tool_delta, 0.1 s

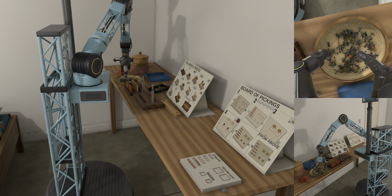R -178 674 2163, -2 100 8, -8 -8 99, 70, tips 0 -48 175, 30 124 157, 0 46 177, -30 125 157. Base. Camera 1520, 0 38 93, 100 -1 0

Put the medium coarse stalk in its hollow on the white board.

R498493500501500503500t500500500i500499501m500500500r500500500 B500500500
